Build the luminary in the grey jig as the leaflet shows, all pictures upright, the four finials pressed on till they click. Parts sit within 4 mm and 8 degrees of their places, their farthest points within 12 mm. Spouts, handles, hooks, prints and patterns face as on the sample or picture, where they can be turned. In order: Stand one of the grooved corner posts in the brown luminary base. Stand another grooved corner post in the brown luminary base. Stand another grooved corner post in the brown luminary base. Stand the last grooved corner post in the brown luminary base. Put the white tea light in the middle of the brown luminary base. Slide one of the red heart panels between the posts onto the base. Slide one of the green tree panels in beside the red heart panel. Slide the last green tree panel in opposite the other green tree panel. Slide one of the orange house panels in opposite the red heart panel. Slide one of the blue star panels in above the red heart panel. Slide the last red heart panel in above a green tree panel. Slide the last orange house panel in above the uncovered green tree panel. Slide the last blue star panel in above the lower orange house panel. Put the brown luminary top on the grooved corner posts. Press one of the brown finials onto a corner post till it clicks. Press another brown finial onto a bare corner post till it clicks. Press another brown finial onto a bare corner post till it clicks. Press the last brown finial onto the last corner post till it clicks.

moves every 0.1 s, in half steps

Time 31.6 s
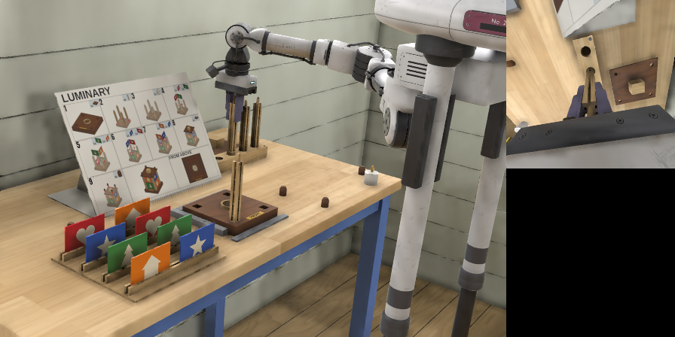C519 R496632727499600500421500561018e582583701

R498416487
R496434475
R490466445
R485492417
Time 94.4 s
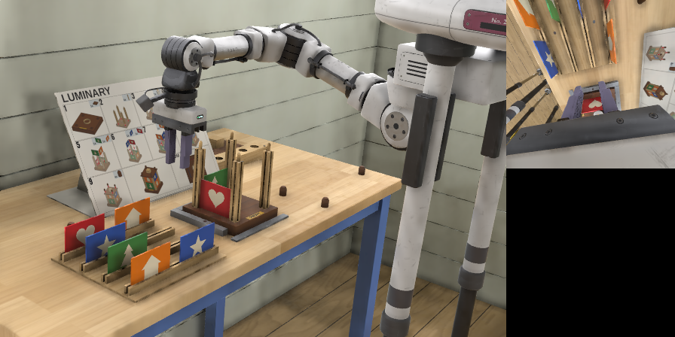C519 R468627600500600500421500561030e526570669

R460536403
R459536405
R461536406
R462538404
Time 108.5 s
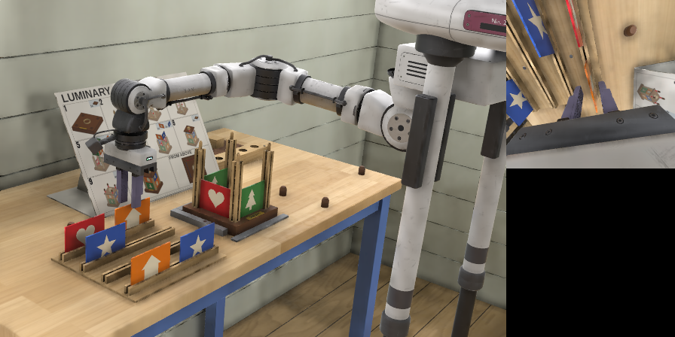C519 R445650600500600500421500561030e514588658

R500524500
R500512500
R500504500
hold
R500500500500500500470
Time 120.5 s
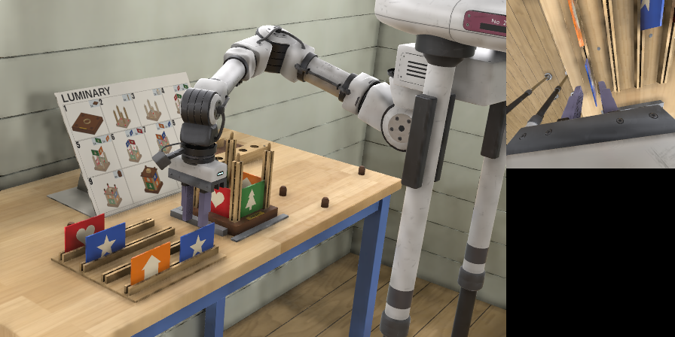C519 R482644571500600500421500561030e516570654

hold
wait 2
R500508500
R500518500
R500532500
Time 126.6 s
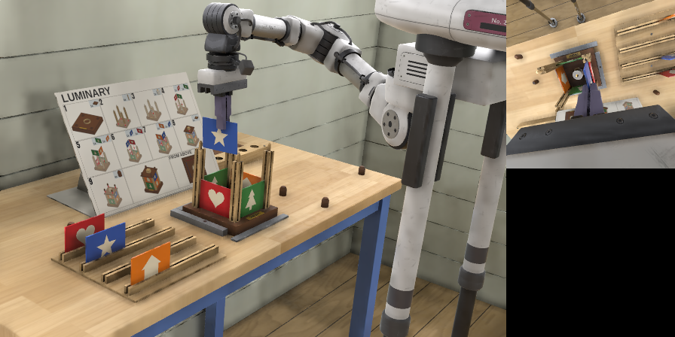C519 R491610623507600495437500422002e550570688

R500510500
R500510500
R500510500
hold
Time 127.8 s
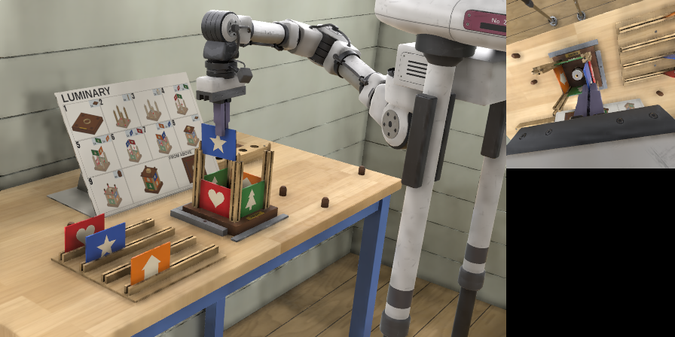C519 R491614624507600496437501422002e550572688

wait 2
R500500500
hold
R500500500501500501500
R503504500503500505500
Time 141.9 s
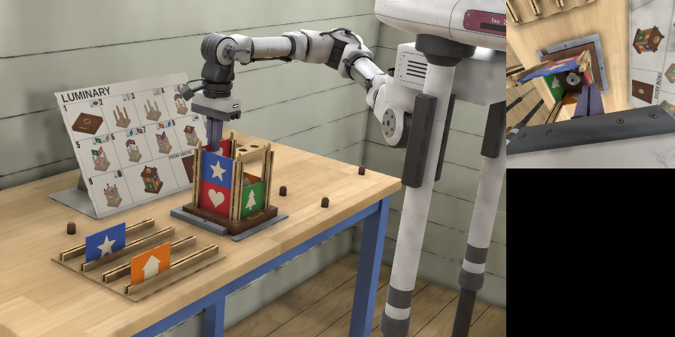C519 R486630642499600499421500561002e561574694

R500508500
R500504500
hold
hold
R500502500500500500516
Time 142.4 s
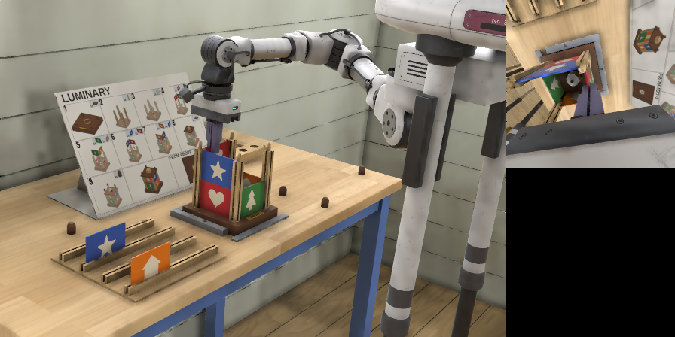C519 R486630642499600499421500561002e561575694

R500500500
hold
hold
hold
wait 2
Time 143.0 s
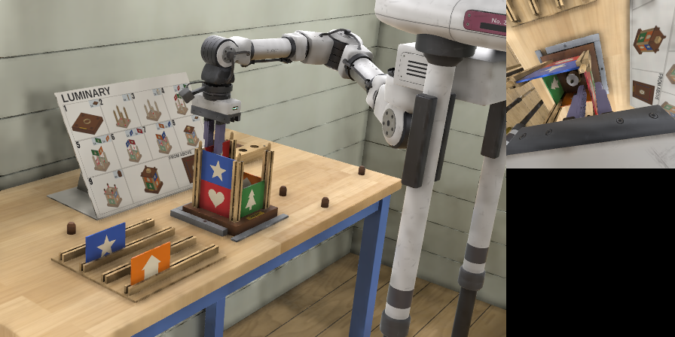C519 R486631642499600499421500561018e561575694

R500486500
R500468500500500500512
R500442500
R500422497
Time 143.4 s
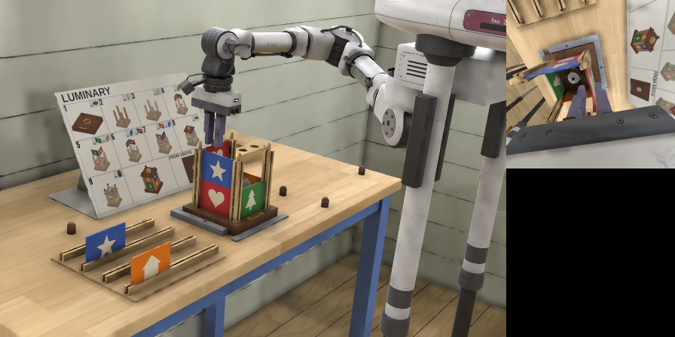C519 R486624642499600499421500561018e561571693

R497422489
R493438475
R489474450
R482506427
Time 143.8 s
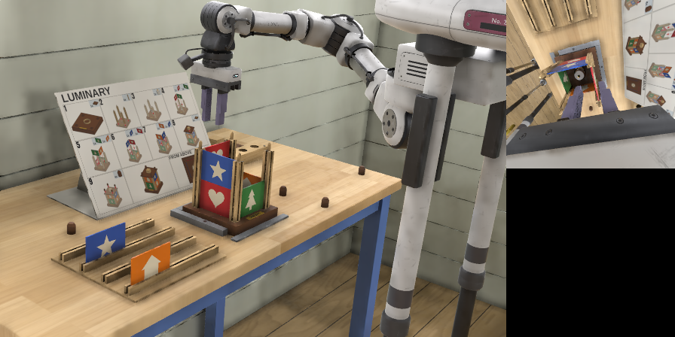C519 R485612639499600499421500561030e558565690

R478526411
R476532404
R477536402
R475536402
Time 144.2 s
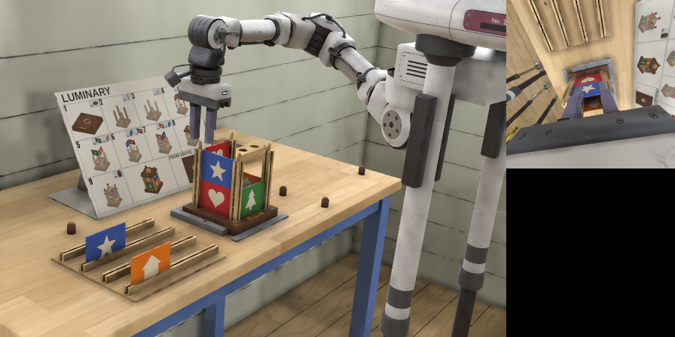C519 R480618617500600500421500561030e543564682

R475536402
R476536401
R476536401
R476536401
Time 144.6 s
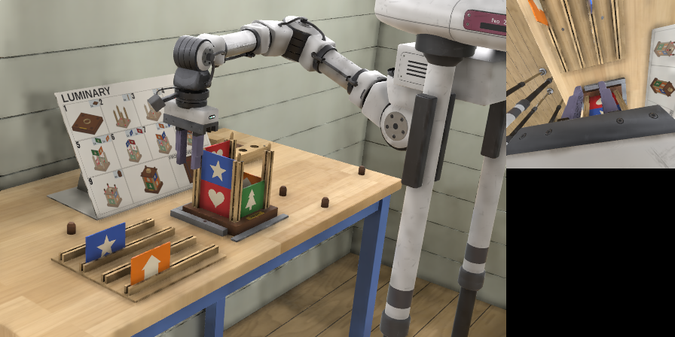C519 R474626596500600500421500561030e528566669

R476536404
R476536404500498500500
R477534402
R476534401
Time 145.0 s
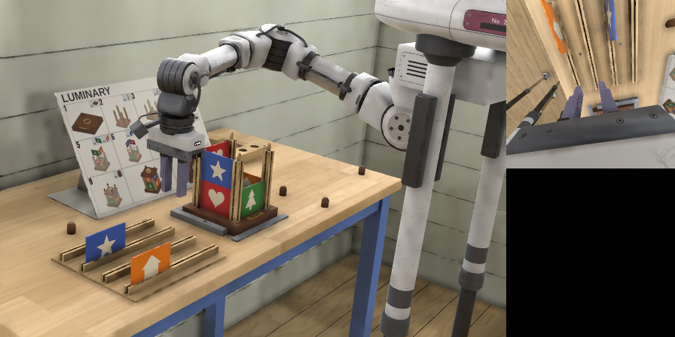C519 R469633576500600500420500561030e515570653

R475536402
R475536402
R476534406
R480530415
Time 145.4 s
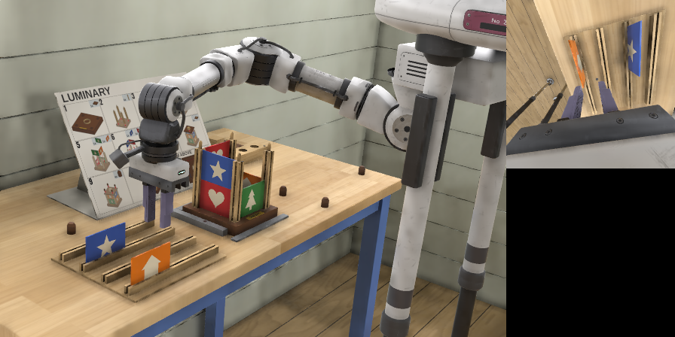C519 R464641555500600500420500561030e506575635

R485522439
R491512462
R495506482
hold
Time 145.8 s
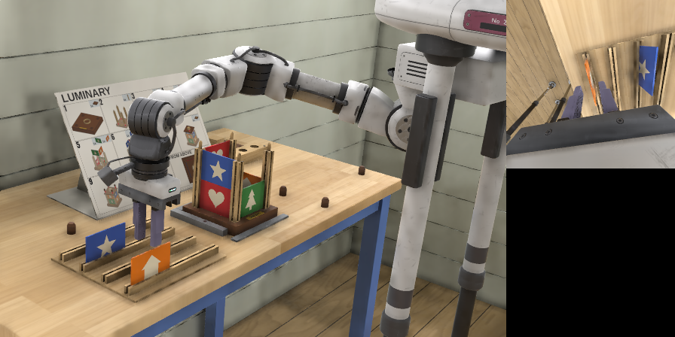C519 R462644546500600500420500561030e504578625

hold
hold
R500506500
R500516500
R500532500
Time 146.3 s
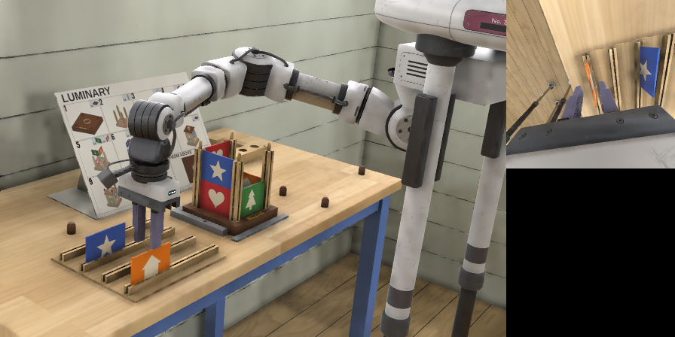C519 R462646546500600500420500561030e504578625

R500538500
R500534500
R500524500
hold
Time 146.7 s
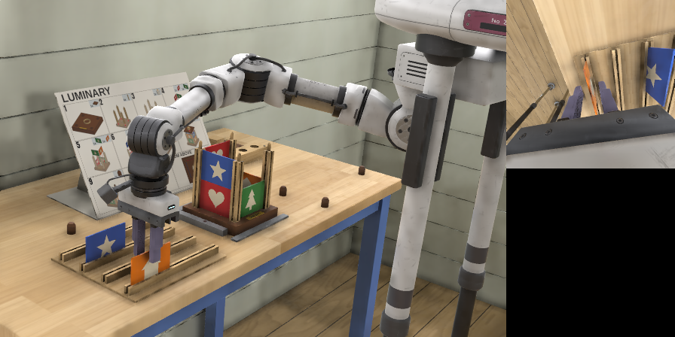C519 R462652546500600500420500561030e503582625

R500504500
hold
R501500501500500500470
hold
hold
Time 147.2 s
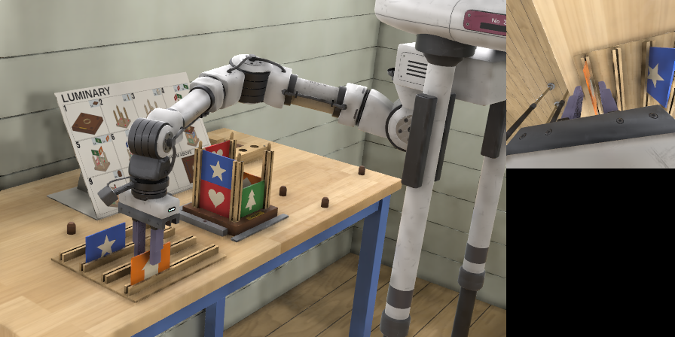C519 R462653546500600500420500561030e503582626

hold
hold
hold
hold
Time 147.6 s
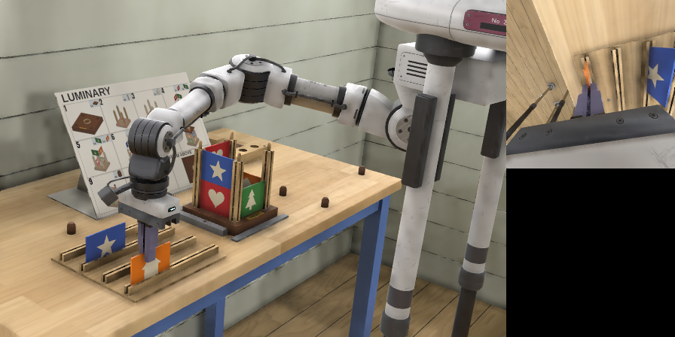C519 R462653546500600500420500561003e503582626

hold
hold
hold
R500486500
R500470500
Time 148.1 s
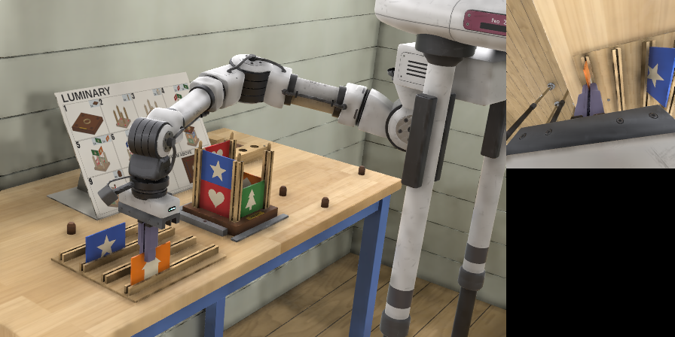C519 R462652546500600500420500561002e503581626

R500444500
R500424503499500501500
R509424514
R522438533
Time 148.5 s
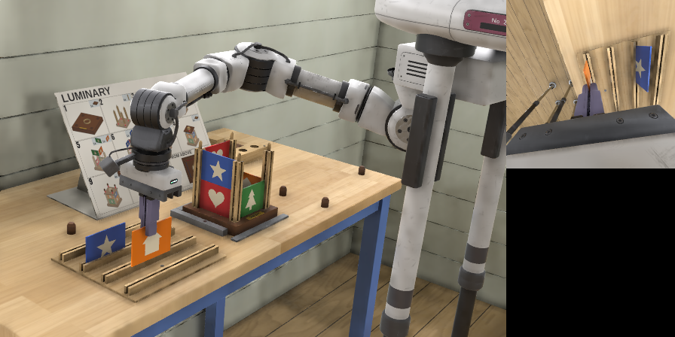C519 R462638547499600499420499561002e505574628

R539454556
R550464574499502501500e530478586
R557472583e538482596
R559472584499500499500
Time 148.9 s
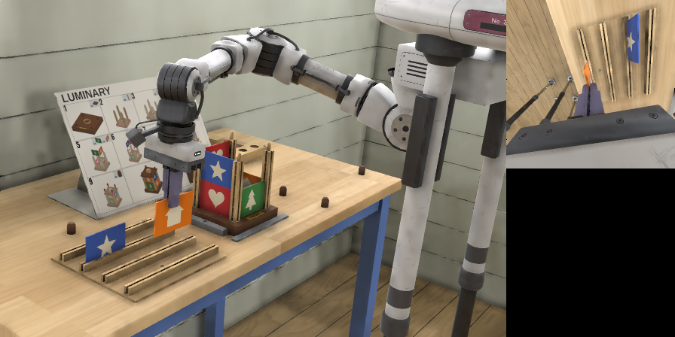C519 R472630561497600498421499561002e511569644

R559472584499500499500
R556470585
R557470586499500501500
R559470584e557518586
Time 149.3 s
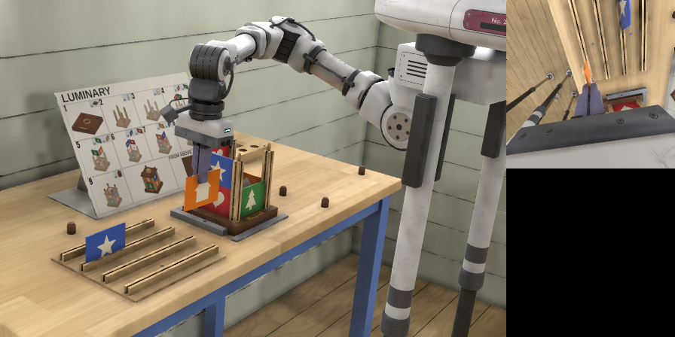C519 R484624579497600497421499561002e523565663

R559472584e560530586
R556472585499500499500
R556470585
R559470584499500499500
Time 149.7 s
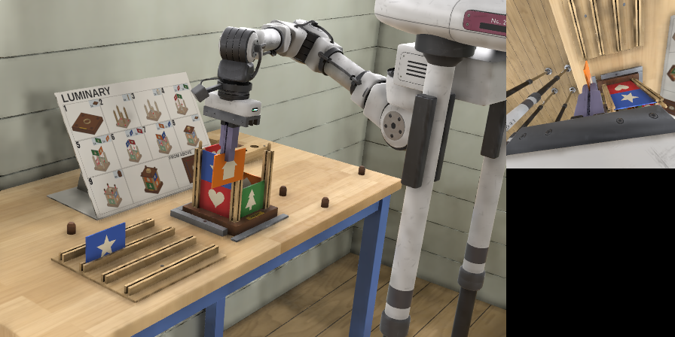C519 R496617596496600496421499561002e538568679

R559470584497500500500
R556472585e602498556
R554472580e599502548
R549474571500500500500
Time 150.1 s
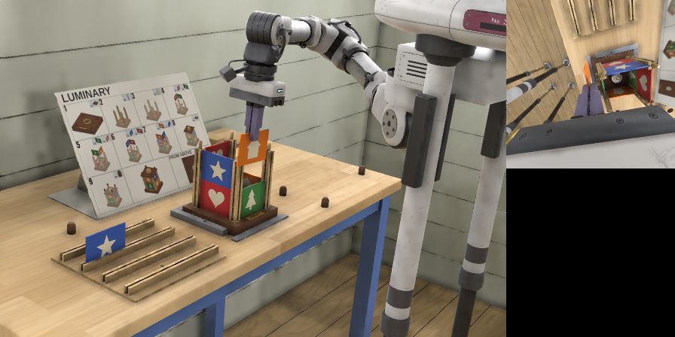C519 R508611614495600495421500561002e559569692

R536482553
R522488536
R509494516
R503498505
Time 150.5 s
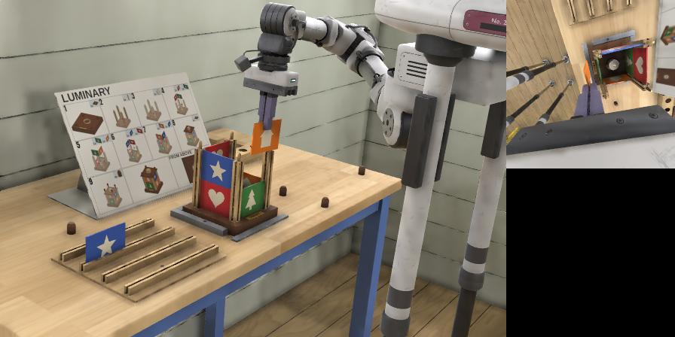C519 R514608622495600494421500561002e569571696

hold
hold
R493502505
R485502511499498501500
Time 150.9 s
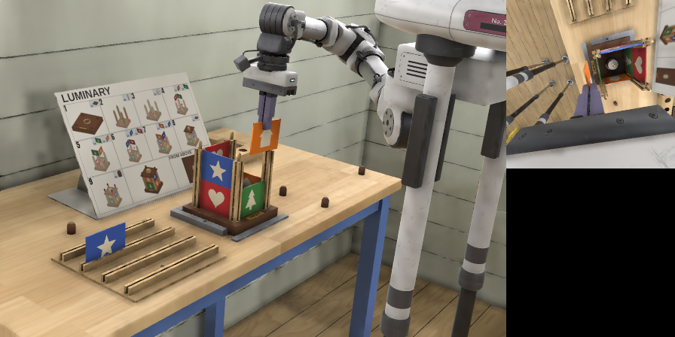C519 R513608623495600494421500561002e569571696

R478504515
R477506520
R481506515
R488506508
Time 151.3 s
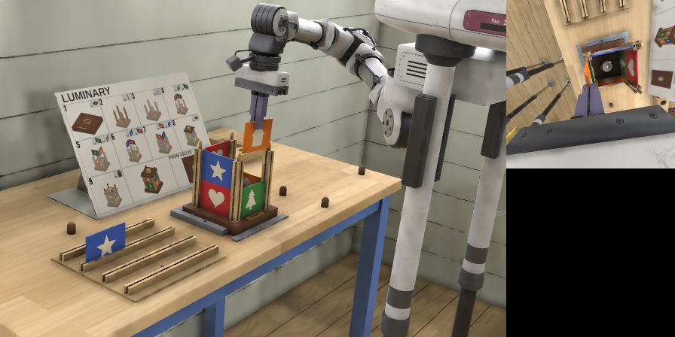C519 R509610626495600494420500561002e569573696

R494506500
R499508499
R499510499
R500510500
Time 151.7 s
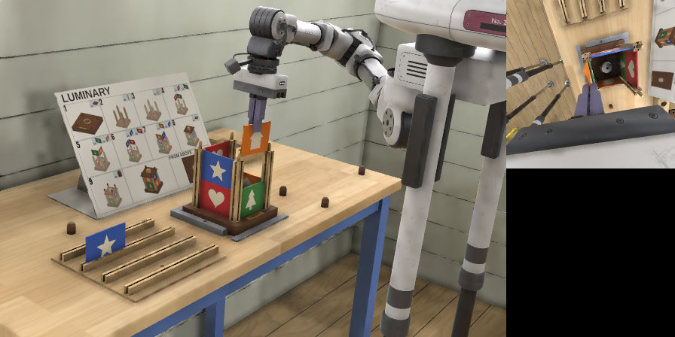C519 R508611626495600494420500561002e568574696

R500508500
R500508500
R500506500
hold
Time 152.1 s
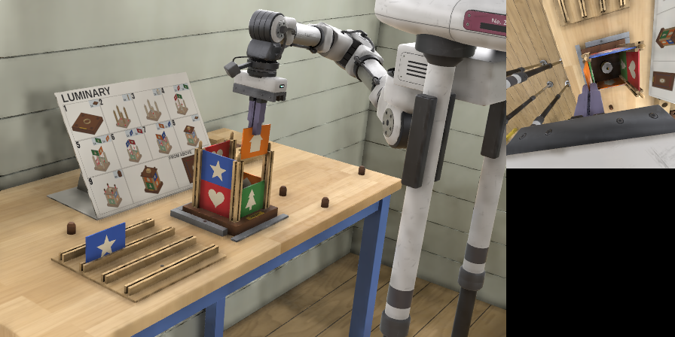C519 R508613626495600494420500561002e568575697

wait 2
R501500501
R503500503501500499500
R503502503
R501506501
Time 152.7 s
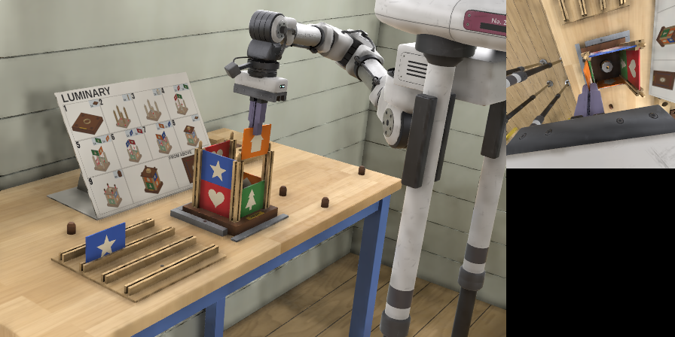C519 R509613626495600494420500561002e568575697

R500508500
R500508500
R500506500
hold
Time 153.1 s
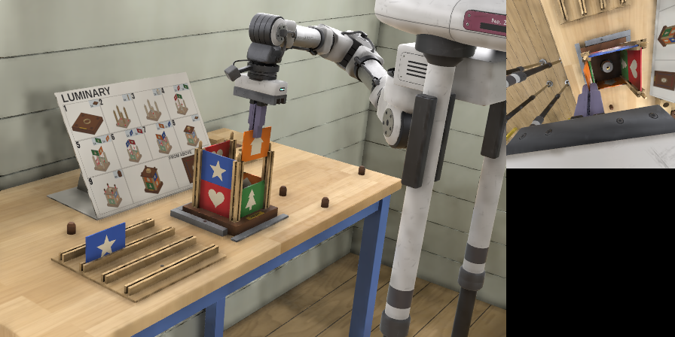C519 R509615626495600494420500561002e568576697

hold
hold
R497504497503500497500
R496510496507500495500
R496518496508500494500
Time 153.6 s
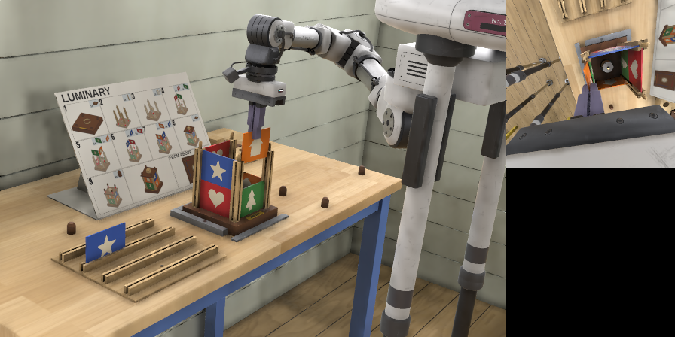C519 R509615626497600496420500560002e567575696

R497526497507500495500
R499542499
R500556500
R500554500
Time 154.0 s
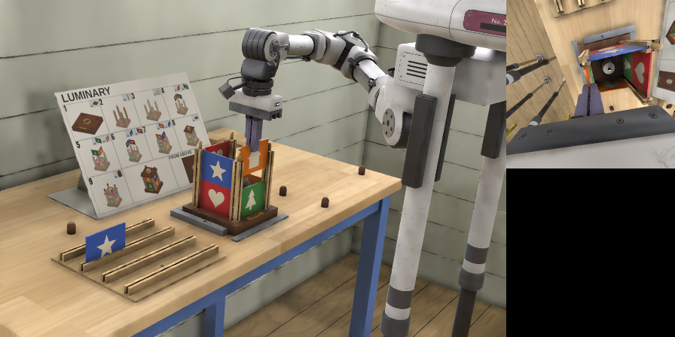C519 R508624625499600500420500560002e564576696

R500540500
R500526500
R500516500
R500508500
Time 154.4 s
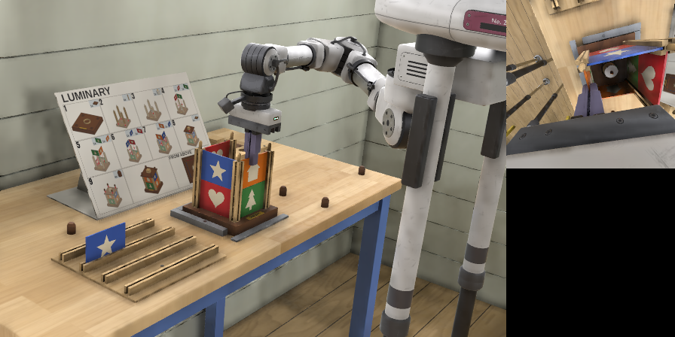C519 R508630625499600500420500560002e564579696

hold
hold
R500502500500500500516
R500500500
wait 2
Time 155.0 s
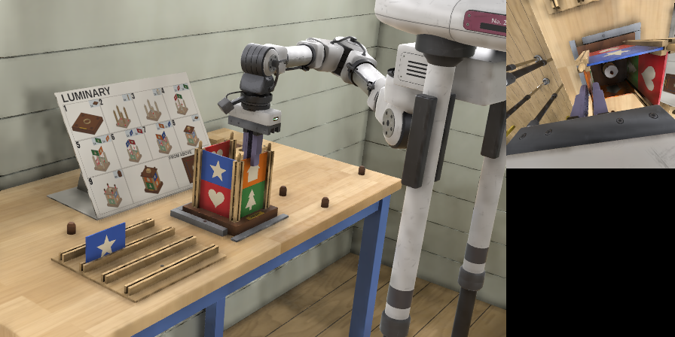C519 R508630625499600500420500560017e564579696

hold
hold
hold
R500486500
R500468500500500500512
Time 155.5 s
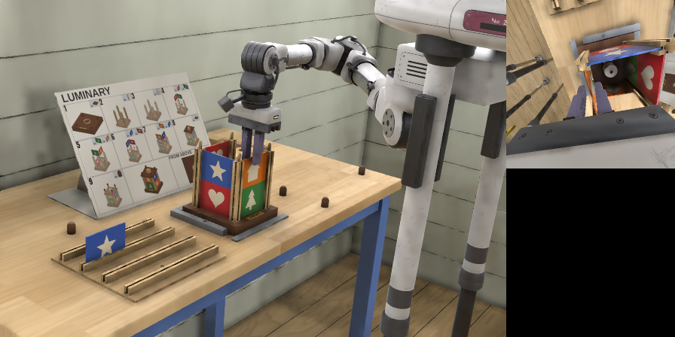C519 R508628625499600500420500560018e564579696

R500438500
R499418499
R490422491
R476444479
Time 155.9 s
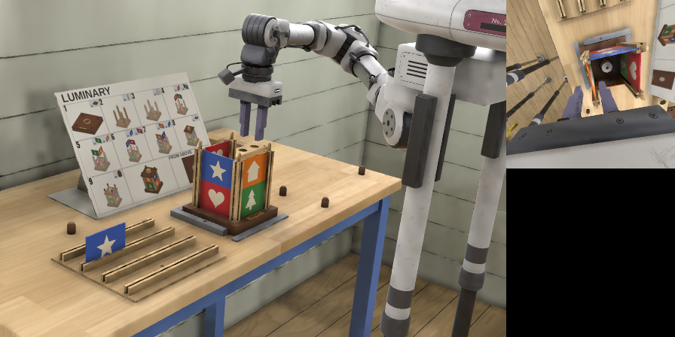C519 R507613624499600500420499561030e564571694

R455480460
R436512446
R426532436e408504456
R423538434
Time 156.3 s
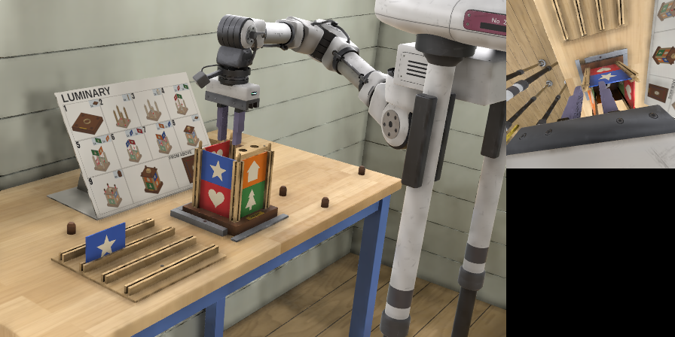C519 R493616613500600500420500560030e548569687

R420540431
R420542431
R420542431
R420540431
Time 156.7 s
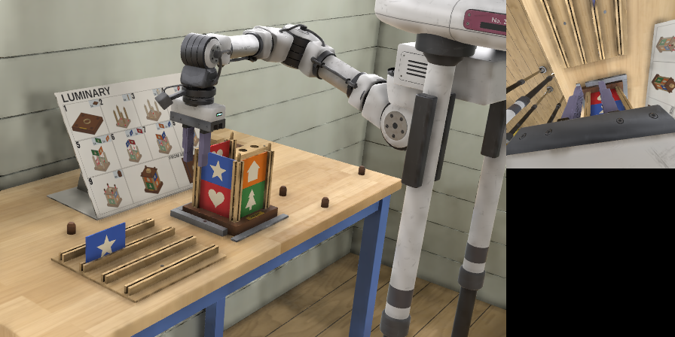C519 R476624598500600500420500561030e530571674

R420540431
R420540431
R421542432
R420542431
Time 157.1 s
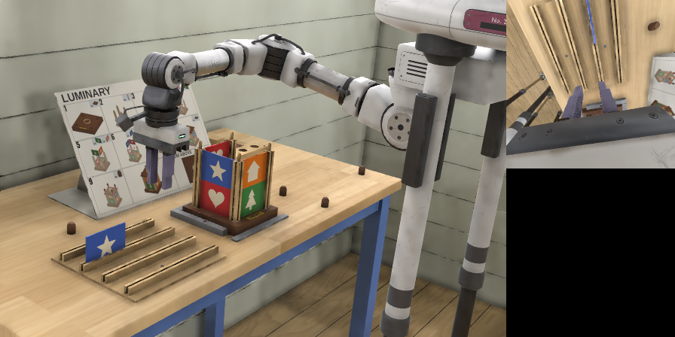C519 R460633584500600500420500560030e516575658

R420540431
R421540432
R423540436
R429536439
